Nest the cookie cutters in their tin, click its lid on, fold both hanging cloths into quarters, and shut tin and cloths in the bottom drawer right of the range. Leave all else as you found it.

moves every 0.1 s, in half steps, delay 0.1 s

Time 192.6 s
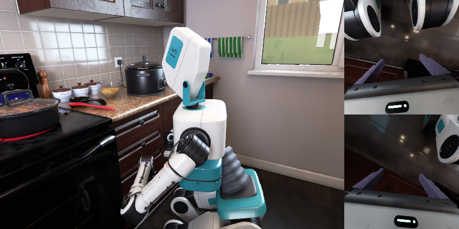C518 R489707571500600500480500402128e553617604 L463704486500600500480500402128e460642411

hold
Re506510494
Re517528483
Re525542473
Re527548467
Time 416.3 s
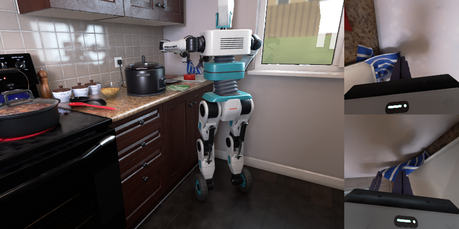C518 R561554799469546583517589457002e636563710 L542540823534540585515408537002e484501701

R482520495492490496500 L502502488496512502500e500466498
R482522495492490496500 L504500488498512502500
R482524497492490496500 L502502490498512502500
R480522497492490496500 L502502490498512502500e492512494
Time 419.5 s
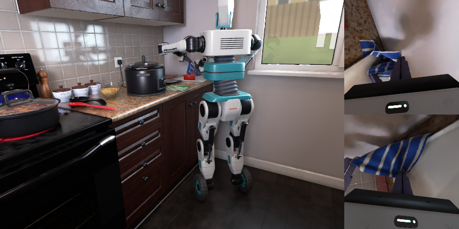C518 R546573797455563563537577449002e633559715 L545540814557547567531412535002e482506698

R500512498
hold
hold
L500498502
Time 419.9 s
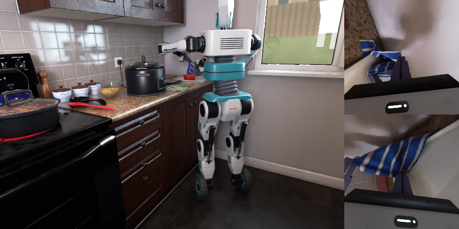C518 R546573797455563564537578449002e633560714 L545540814557547567531412535002e482506698

L500492500
L500488500
R500514500 L500488502
L500488502
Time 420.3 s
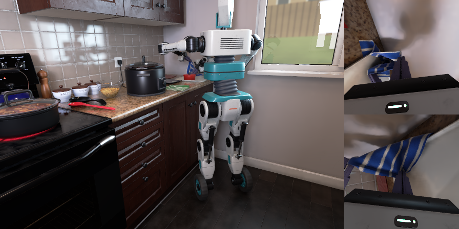C518 R546573797455563564537578449002e633560714 L545539814557547567531412536003e482505698

R500512498 L500486502
R500514498 L500484502
L500484502
L500484502
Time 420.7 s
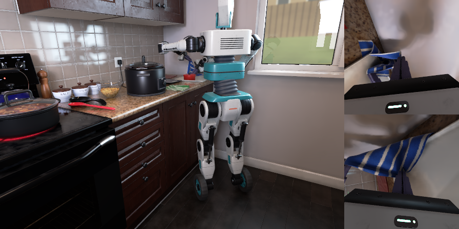C518 R546573797455563564536578449002e633560714 L545537814557548566532412536002e481504698

L500484504
L502484504
L500500500500500500500
L500502502502500498500
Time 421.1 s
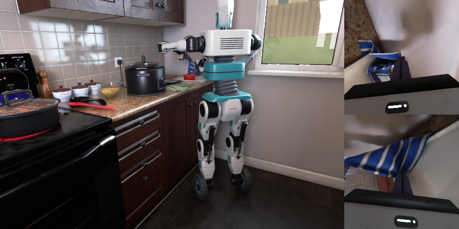C518 R546573798455562564536578449002e633560714 L545536814557549566532413536002e482504698

hold
hold
hold
hold
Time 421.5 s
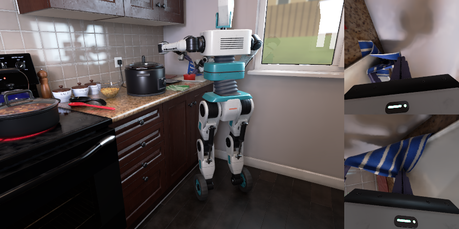C518 R546573797455562564536578449002e633560714 L545537814557548566532412536002e482504698

hold
R500514496e511492514 L502494502500498496500
Re529480535
Re536470545
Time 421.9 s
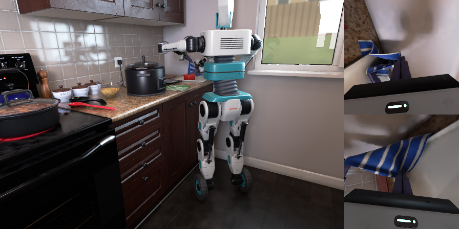C518 R546573797455562564536578449002e634559716 L545537814557548567531412536002e482504698

Re536464545
R498514496e532460543
Re528458543
Re526456541
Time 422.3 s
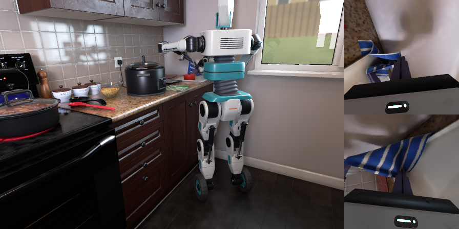C518 R546573797455562564536578449002e644550727 L545537814557548567531412536002e481504698

R500510496494498498500e517466529 L498496502502498498500
R500506494492500498500e503482514 L494500504502496498500
R500500496 L490506506502492496500
R498494496494502496500 L488512508502490496500
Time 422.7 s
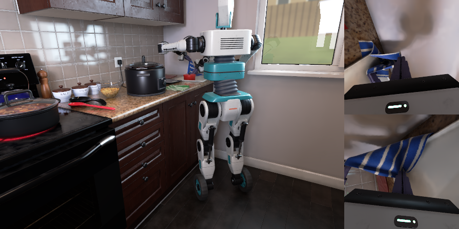C518 R546573797456564563536577447002e646545731 L544538815556546569529411536002e481505698

R498490498496506496500 L484516507502488498500
R498490502498506498500 L482518507500488498500
R496492506498506500500 L480516507502488498500
R496496506498508500500 L480514509502486498500
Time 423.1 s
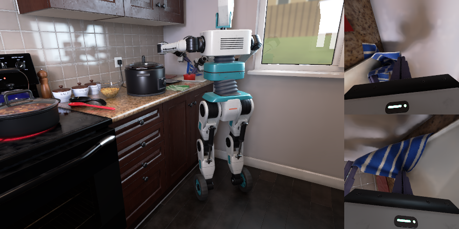C518 R546571798460566563535575444002e643543732 L540540817550544575524410537002e479505696

R496498506500510500500 L480510509502486498500
R498500506502510500500 L482506509502488500500
R498500506500508500500 L480506509502488500500
R498500506500508500500e492498498 L480506509504486498500e502466502
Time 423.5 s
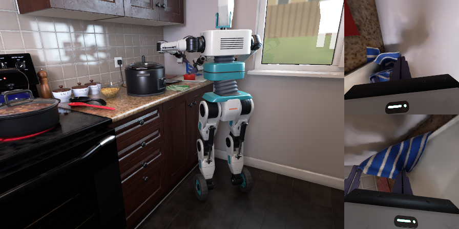C518 R545571799464566566531575442002e639543732 L536542819543542580519409537002e479501696

R498500508500508500500e484498497 L478506509502486498500e504466504
R496500506500508500500e482498497 L480504509502488498500e506478504
R498500506500508500500 L484506509502488498500e500504500
R498500506500508500500 L484506509502488498500
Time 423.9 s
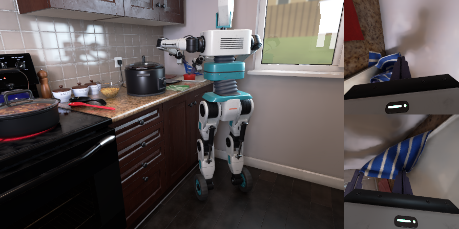C518 R545571800468566568528575440002e636542731 L532543821536539585515408536002e480497697

R496500506500508500500 L478506511504486498500
R496500506500510500500 L476504511504486498500
R498500506500510500500 L476506511504486498500
R498500506500508500500 L478510509504486498500
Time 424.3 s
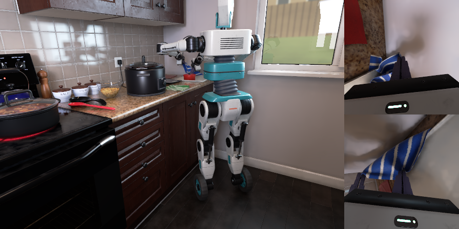C518 R544571802473566570523575438002e632541731 L527545823527537589510407536002e479508695

R498502506500508500500 L478514509504486498500
R498504506500508500500 L480516509504486500500
R498506506500508500500 L480518509504486500500
R498506504500508500500 L480518509504488500500
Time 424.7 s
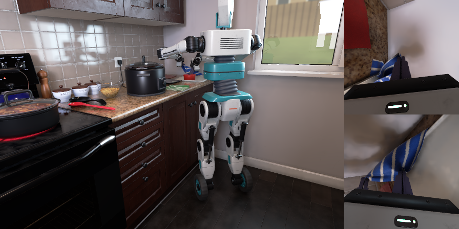C518 R544571803477566572520575437002e629541730 L523547825519535592506406534002e480515695

R498506504500508500500 L480518507504488498500
R498506506500510500500 L480520507504486498500
R496504504498510500500 L480518507504486500500
R498504504498508500500e486488503 L480518507504486500500
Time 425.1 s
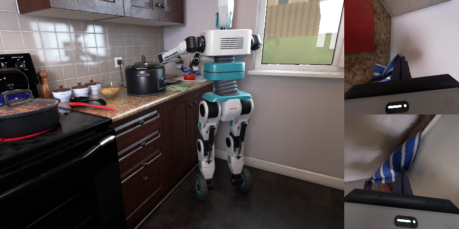C518 R543573804483566573515575436002e624540729 L518552827509532594502405532002e483525694

R498504506500508500500e492488504 L482518507504488500500
R500504506500506500500 L484516507504488500500
R500504504500506500500 L488512506502490498500
R500504502 L490508504
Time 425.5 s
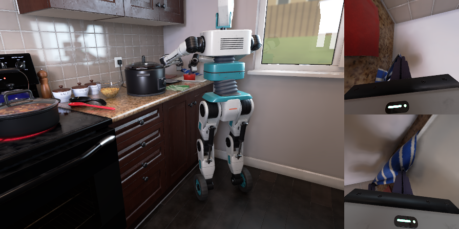C518 R543573805486566574512575435002e623538730 L515556828502530595500405530002e485530694

L492504502500496500500
hold
hold
hold
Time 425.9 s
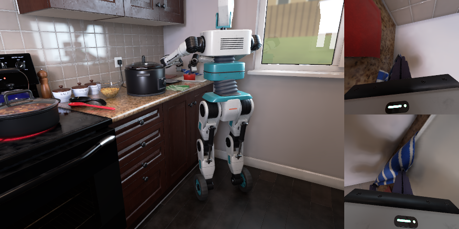C518 R543573805487566574511575435002e622538730 L513556828500530595499405530002e486531694

R500504502
R500508502498502500500
R500510500
hold
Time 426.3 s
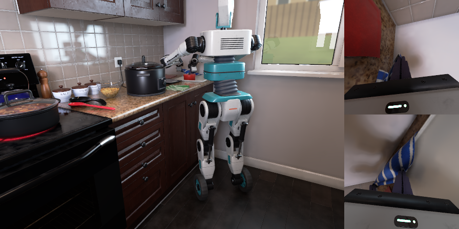C518 R543574805487566574511575435002e621538729 L514556828500530595499405530002e486531694

R500512500
R500514500
hold
hold
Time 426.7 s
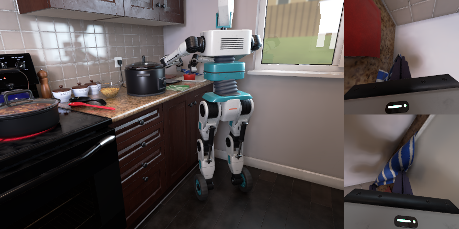C518 R543574805487565575511576436002e621538729 L514556828500530595499405530002e486531694

R500516500
hold
hold
hold
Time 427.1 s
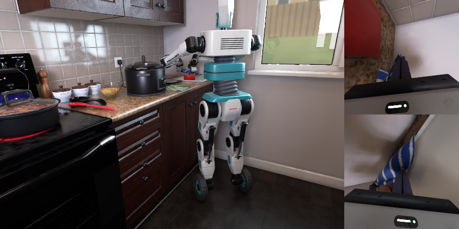C518 R543574805487565575511576436002e621538729 L514556828500530595499405530002e486531694

hold
hold
hold
hold
